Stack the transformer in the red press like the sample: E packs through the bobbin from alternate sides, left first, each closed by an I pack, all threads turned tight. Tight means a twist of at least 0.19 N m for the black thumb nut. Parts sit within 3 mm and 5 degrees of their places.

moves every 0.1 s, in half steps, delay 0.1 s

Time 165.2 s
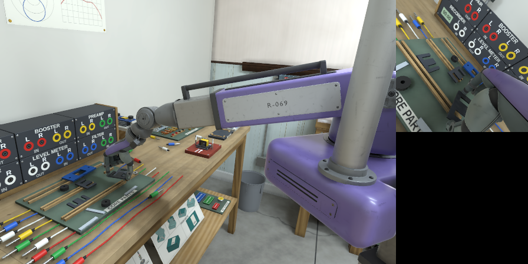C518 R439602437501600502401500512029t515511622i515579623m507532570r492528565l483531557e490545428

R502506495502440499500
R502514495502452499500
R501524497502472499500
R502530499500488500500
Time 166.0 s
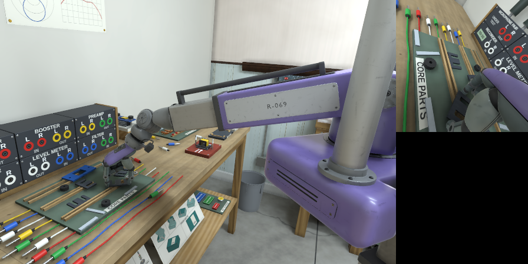C518 R439609436500600504405501468029t515512622i515579623m507532570r492529564l483531556e487551437

Rr500501500
Rt500498500i499500500r500501500
Rt500498500
Rt500495500i500504500
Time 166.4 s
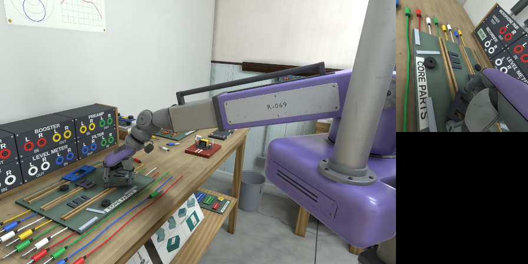C518 R439609436500600504405501468031t515510622i515581623m507532570r492529565l483531556e487551437

Rt500495500i500503500r500500499
Rt500497500
Rt500501500i500502500m500501506r500500503l500501504
Rt500503500m500502509r499501507l500500505
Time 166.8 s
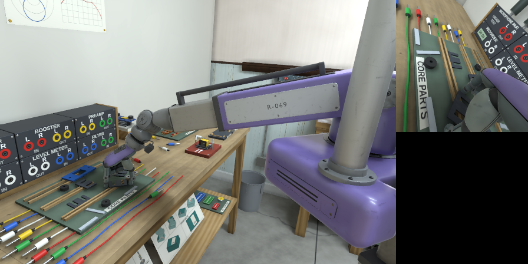C518 R439609436500600504405501468038t515505622i515584623m507532570r492529564l483531556e487551437

Rt500504500i500501500m500502509r499501505l500501509
Rm500502508r500500503l500500505
Rm500501503r500501503
Rm500501503r500501503l500501502
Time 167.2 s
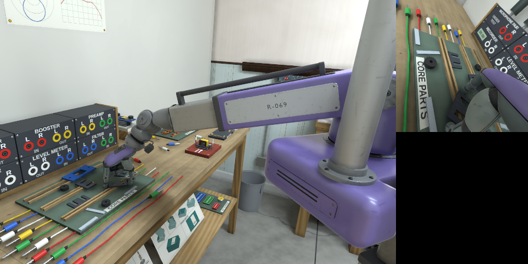C518 R439609436500600504405501468037t515508622i515586623m507534581r492530571l482531564e487551437

Rr500501503l500501502
Rl500501502
R502496499r500500501l500500503
R502480499500504500500
R502466499500510500500m500500501r500500501
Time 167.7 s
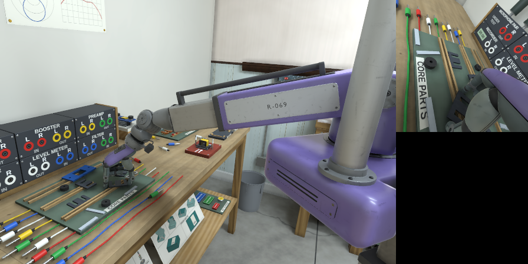C518 R439609436500600504405501468036t515509622i515586623m507535583r492531575l482532567e487551437

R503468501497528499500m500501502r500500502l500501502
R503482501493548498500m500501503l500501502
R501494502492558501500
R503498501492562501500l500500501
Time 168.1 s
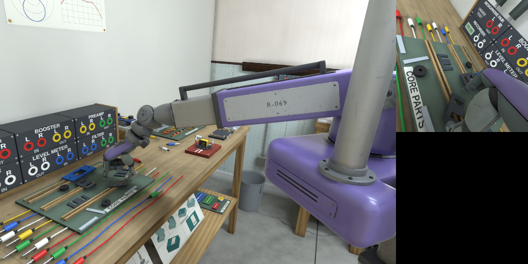C518 R440604436501600500400502490036t515510622i515586623m507536586r492531577l482532569e489547434

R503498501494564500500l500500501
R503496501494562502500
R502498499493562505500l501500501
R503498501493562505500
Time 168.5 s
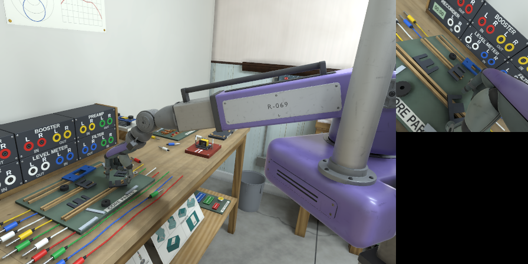C518 R440604436500600495405501532036t515510622i515586623m507536586r492531578l482532570e490547426

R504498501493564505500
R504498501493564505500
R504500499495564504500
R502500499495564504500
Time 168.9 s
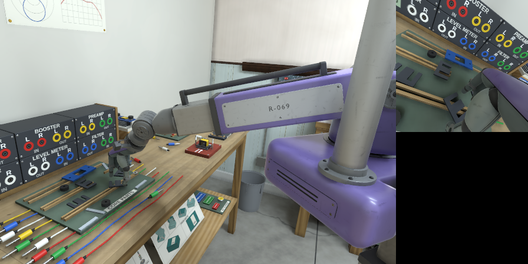C518 R440604436493599492428501569036t515510622i515586623m507536586r492531578l482532570e490547419

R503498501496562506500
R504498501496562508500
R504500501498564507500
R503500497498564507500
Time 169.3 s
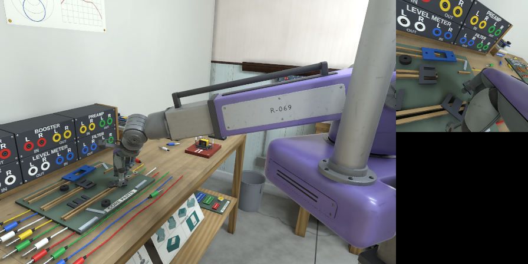C518 R440604436486599494463501593036t515510622i515586623m507536586r492531578l482532570e486548412

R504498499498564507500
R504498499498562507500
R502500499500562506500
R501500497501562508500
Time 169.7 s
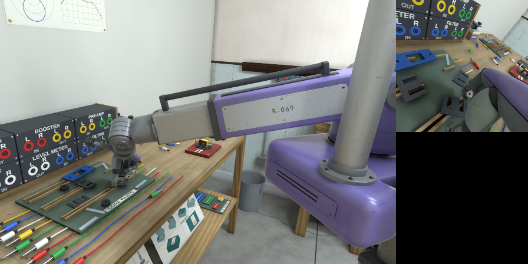C518 R440604436479598501505501600036t515510622i515586623m507536586r492531578l482532570e478549406

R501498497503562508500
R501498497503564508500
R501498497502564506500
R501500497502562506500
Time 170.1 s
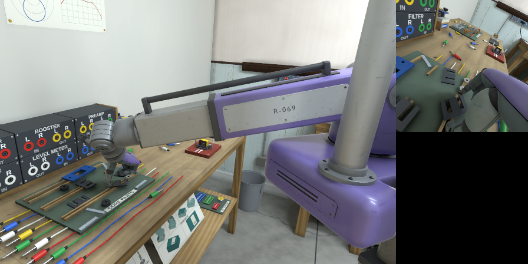C518 R440604436477596512546500589036t515510622i515586623m507536586r492531578l482532570e468550402

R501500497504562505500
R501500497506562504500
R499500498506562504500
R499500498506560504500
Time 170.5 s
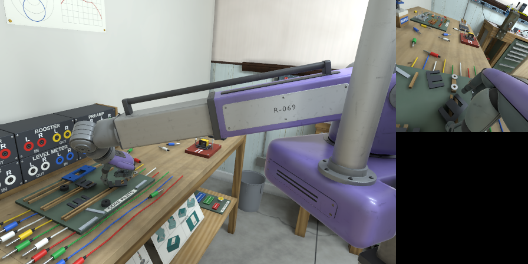C518 R440604436481595525579500562036t515510622i515586623m507536586r492531578l482532570e456551402

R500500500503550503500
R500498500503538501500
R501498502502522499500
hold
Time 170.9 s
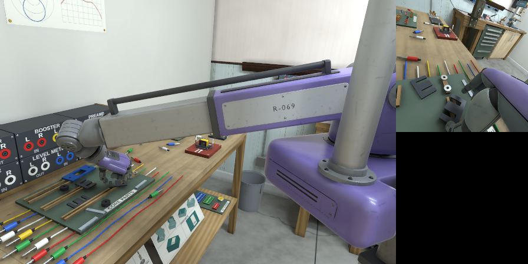C518 R440604436488594532594500534036t515510622i515586623m507536586r492531578l482532570e447552405

hold
hold
R502510499
R502522499498498501500
R502526499
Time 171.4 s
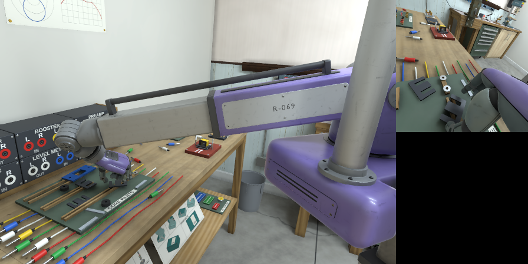C518 R440605436489594533595500532036t515510622i515586623m507536586r492531578l482532570e445553405

R502524499
R502514499500498500500
hold
Rt499502500i500496500
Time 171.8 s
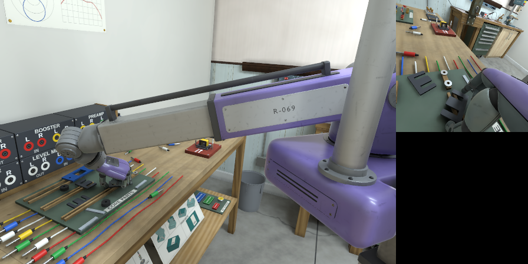C518 R440609436488594532594500533036t516510622i515586623m507536586r492531578l482532570e445556405

Rt499504500i500494500
hold
Ri500494500
Rt498502500i500498500
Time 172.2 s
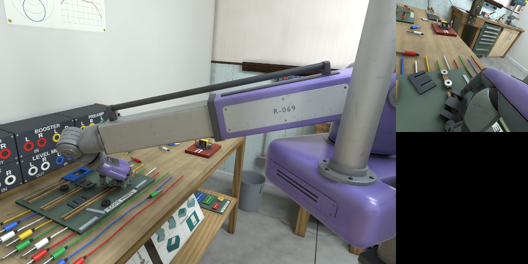C518 R440609436488594532594501534033t517510622i515580623m507536587r492531578l482532570e446556405

Rt498503499i500494500m500500499
Rt499508499i501490500m500498496r500499496l501499497
Rt499509499l502499496
R503492501t499510499i501489500m500498496r500499496
R503478503m500498496r500499496l502499496
R503464501m500498496r500499496l501499496
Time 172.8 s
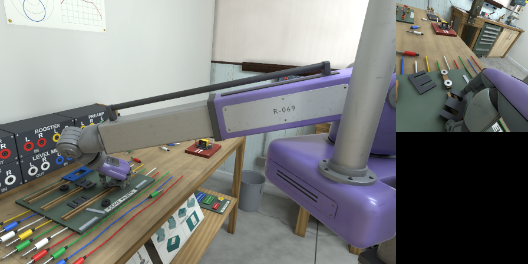C518 R440609436488594532594500534030t516511622i515579623m507534582r492530574l483531566e446556405

R503460501m500499496r500499496l501499496
R502470499t501509499m500499496r500499496l501500497
R501482502m500499496r500499496l501500497
Rm500499496r500499496
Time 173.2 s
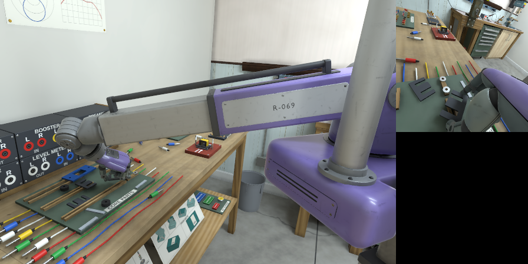C518 R440602436489594532594500534029t516512622i515579623m507532577r492529570l484530561e446551405

Rm500500496r500499496l500500498
hold
R502496499
R502474499m500500497r499501498l500501499
R505450502501498502500
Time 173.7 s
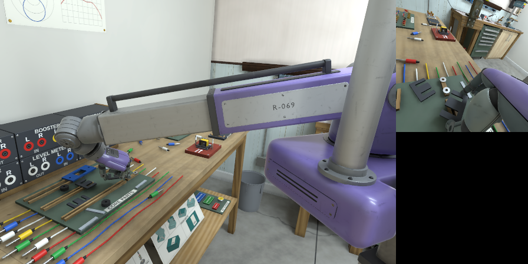C518 R440602436489594532594500534029t516511622i515579623m507532572r492528566l483530558e446550405

R516428520501488502500
R532422542500474500500r500501497
R550442567502458499500
R565470585503446501500
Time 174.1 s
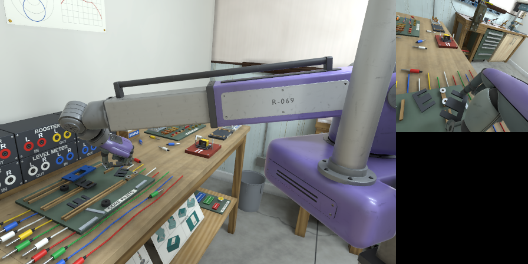C518 R443590440486594531591500541029t516511622i515579623m507532570r492529565l483531557e451540407

R572490597503440501500
R574496599503438501500
R572500599503438501500
R572500599503438503500
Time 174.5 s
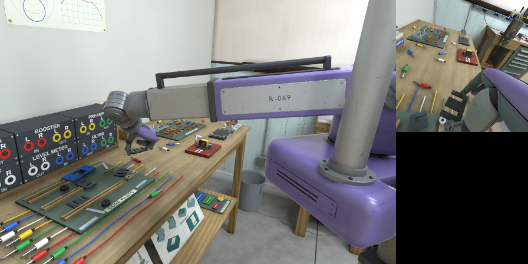C518 R456586457475594524569500573029t516511622i515579623m507532570r492529564l483531557e476536417

R573498601503438503500
R573498601501438504500
R572500599501438502500
R570500600501438502500
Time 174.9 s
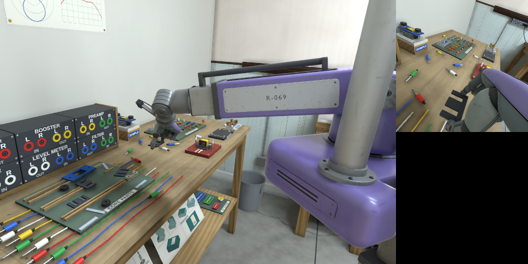C518 R470586475466593511533501594029t516511622i515579623m507532570r492529564l483531557e503536432

R570500600501438504500
R571498602501438504500
R572498604501438504500
R570498604501438504500
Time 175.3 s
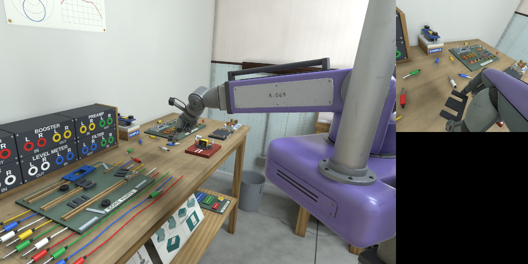C518 R483587494464593495491501600029t516511622i515579623m507532570r492529564l483531557e526536452

R570498604501438504500
R569498602501438504500
R567496601501438504500t502509499
R566496599501436502500
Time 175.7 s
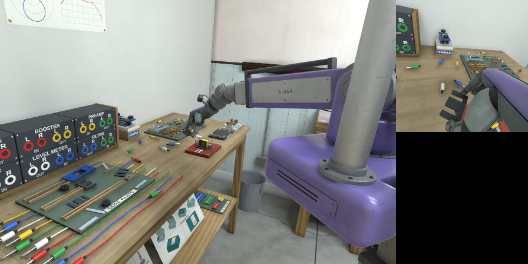C518 R497587513467592480451501587029t516511622i515579623m507532570r492529564l483531557e544537479

R566500599501436502500
R564506594501440502500
R555524580501450502500
R543542559500462500500
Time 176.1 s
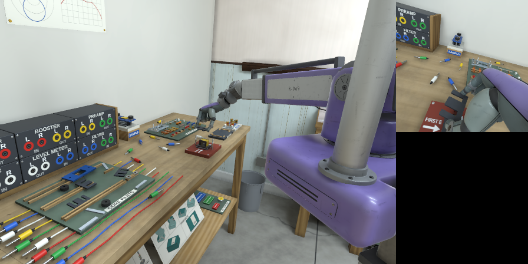C518 R511587532476592468419500559029t518511623i515579623m507532570r492529564l483531557e556538511

R525560533500478500500
R512568515499488498500t499510499
R505564502
R502552499
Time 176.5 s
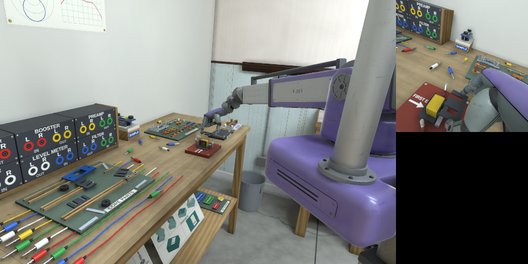C518 R517598540482592464410499543029t517511623i515579623m507532570r492529564l483531557e559548526

R501528497
hold
hold
hold
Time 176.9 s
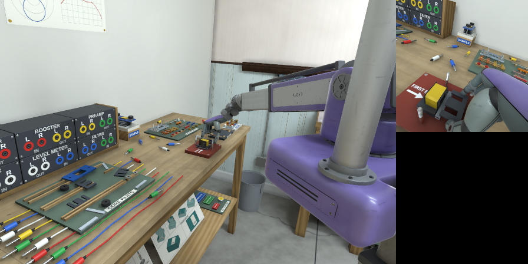C518 R517605540483592464409500542029t517511623i515579623m507532570r492529564l483531557e559554526

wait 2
R501500496503500501500
R499500492
R497500486502502499500
R495498487
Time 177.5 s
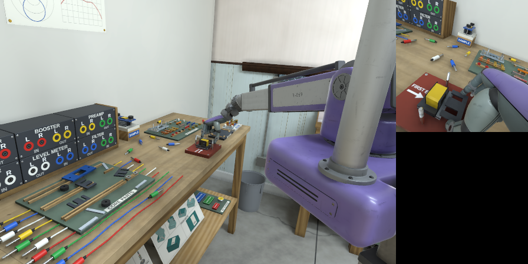C518 R517606540483592465409499542029t517511623i515579623m507532570r492529564l483531557e559554525

R495498487502500499500
R496498489
R497498486
R495498487
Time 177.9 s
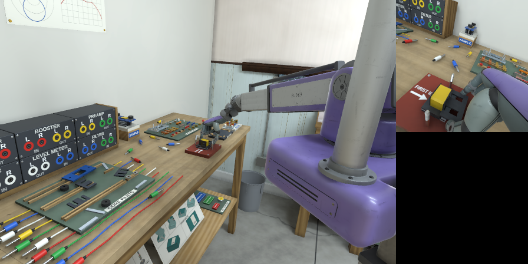C518 R516606538483592466410500543029t516511623i515579623m507532570r492529564l483531557e558554523

R495498487
R495498487
R495498487
R495498487
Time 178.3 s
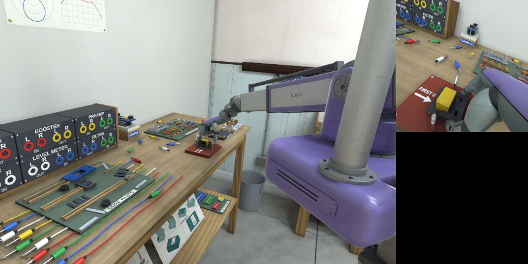C518 R515606535483592466410500543029t516511623i515578623m507532570r492529564l483531557e557554520

R498498488
R498498488
R498500490t502510498
R498504494
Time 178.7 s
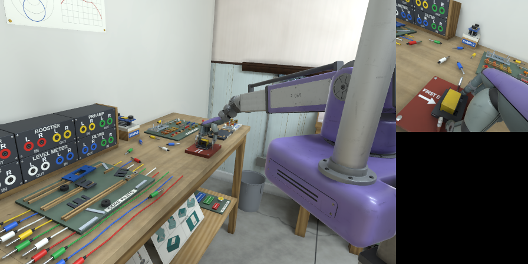C518 R514606533483592466410500543029t516511623i515578623m507532570r492529564l483531557e556554518

R501504497t501505500i500494500r500500499
Rt499500500i500499500r500500499
R502500499t499499500i500501500r499500500
Rt499499500r499500500
